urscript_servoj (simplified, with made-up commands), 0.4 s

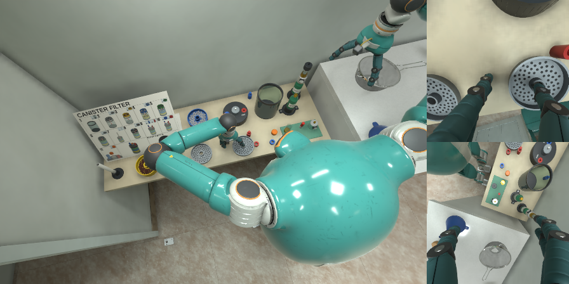R joints 108 87 -58 120 126 -107 48, 306 -256 416, 0 1 -100, 96 29 0, 126, tips 0 -75 146, 12 74 147, -12 74 147. L joints 69 60 -81 123 -110 76 -32, 339 177 34, 0 0 -100, -38 -92 0, 73, tips 0 72 147, 12 -17 157, -12 -18 156. Torso joints 483. Base. Camera -12 295 988, 38 -5 -93, -32 -94 -8
right: servoj([1.8785, 1.5264, -1.0038, 2.0973, 2.2001, -1.8754, 0.8431])
right: rq_move(0)
right: set_thumb([0.000, -0.075, 0.146])
right: set_index([0.012, 0.074, 0.147])
right: set_middle([-0.012, 0.074, 0.147])
left: servoj([1.2103, 1.0459, -1.4057, 2.1471, -1.9199, 1.3267, -0.5650])
left: rq_move(108)
left: set_thumb([0.000, 0.072, 0.147])
left: set_index([0.012, -0.017, 0.157])
left: set_middle([-0.012, -0.018, 0.156])
set_torso([0.483])
set_base([0.000, 0.000, 0.0000])

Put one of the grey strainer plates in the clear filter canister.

left: servoj([1.2832, 1.0454, -1.3877, 2.2020, -1.8504, 1.3701, -0.5102])
left: rq_move(102)
left: set_thumb([0.000, 0.075, 0.145])
left: set_index([0.012, -0.018, 0.158])
